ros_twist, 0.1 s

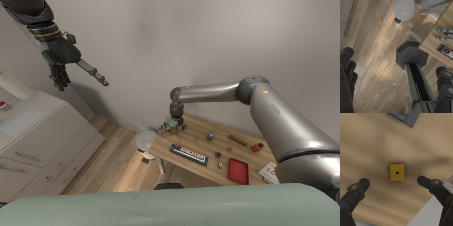R 510 -57 47, 0 -1 -100, -9 100 -1, 77, tips 0 -54 145, 23 103 129, 0 41 143, -23 103 129. L 489 301 464, 0 0 -100, 0 -100 0, 126, tips 0 76 145, 23 -74 147, 0 -74 147, -23 -74 147. Base. Camera 131 -2 728, 61 -3 -79, -4 -100 0

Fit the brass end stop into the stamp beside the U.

right_twist: {linear: {x: 0.000, y: 0.000, z: 0.000}, angular: {x: 0.00, y: 0.00, z: 0.00}}
right_gripper: {position: 0.061}
right_thumb: {thumb_x: 0.000, thumb_y: 0.030, thumb_z: -0.013}
right_index: {index_x: 0.000, index_y: 0.000, index_z: 0.000}
right_middle: {middle_x: 0.000, middle_y: -0.037, middle_z: -0.037}
right_ring: {ring_x: 0.000, ring_y: 0.000, ring_z: 0.000}
left_twist: {linear: {x: 0.000, y: 0.000, z: 0.000}, angular: {x: 0.00, y: 0.00, z: 0.00}}
left_gripper: {position: 0.126}
left_thumb: {thumb_x: 0.000, thumb_y: 0.000, thumb_z: 0.000}
left_index: {index_x: 0.000, index_y: 0.000, index_z: 0.000}
left_middle: {middle_x: 0.000, middle_y: 0.000, middle_z: 0.000}
left_ring: {ring_x: 0.000, ring_y: 0.000, ring_z: 0.000}
cmd_vel: {linear: {x: 0.000, y: 0.000}, angular: {z: 0.00}}
